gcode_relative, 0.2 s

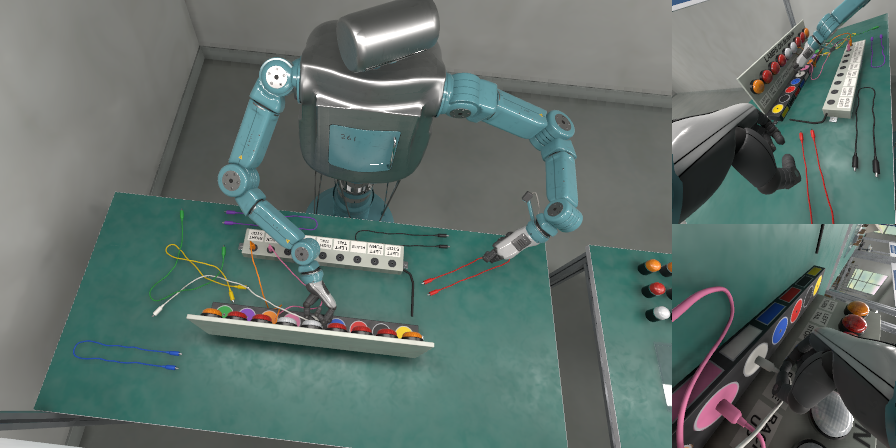R 615 -89 79, 81 -31 -49, 26 95 -16, 0, tips 18 41 107, 19 53 108, 7 45 63. L 369 397 189, -17 -20 -96, -77 64 0, 10, tips 17 -29 106, 17 -65 108, 6 -44 74. Base. Camera 841 -39 1293, -42 -1 -91, -10 99 3

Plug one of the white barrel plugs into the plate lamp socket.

T1 G91 G1 X0.1 Y0.3 Z-2.1
T2 G91 G1 X0.0 Y0.0 Z0.0 A0.0 B0.0 C0.0 S10.4
